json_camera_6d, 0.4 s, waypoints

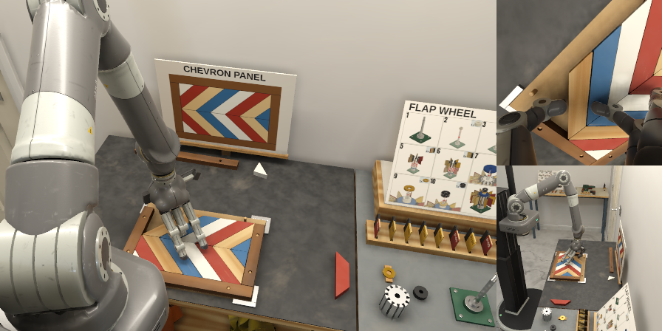R -212 166 1148, 1 77 64, 57 52 -64, 39, tips 0 -32 158, 30 122 160, 0 30 160, -30 121 160. Base. Camera 1794, 3 -73 -69
{"arm": {"position": [-0.212, 0.166, 1.148], "rotation": [0.823, -0.372, 0.429, 0.568, 0.522, -0.637], "gripper": 0.039, "thumb": [0.000, -0.032, 0.158], "index": [0.030, 0.122, 0.160], "middle": [0.000, 0.030, 0.160], "ring": [-0.030, 0.121, 0.160]}, "base": [0.000, 0.000, 0.000]}

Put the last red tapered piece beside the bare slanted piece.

{"arm": {"position": [-0.198, 0.153, 1.130], "rotation": [0.772, -0.420, 0.477, 0.635, 0.488, -0.599], "gripper": 0.039, "thumb": [0.000, -0.033, 0.158], "index": [0.030, 0.124, 0.158], "middle": [0.000, 0.030, 0.160], "ring": [-0.030, 0.124, 0.158]}, "base": [0.000, 0.000, 0.000]}
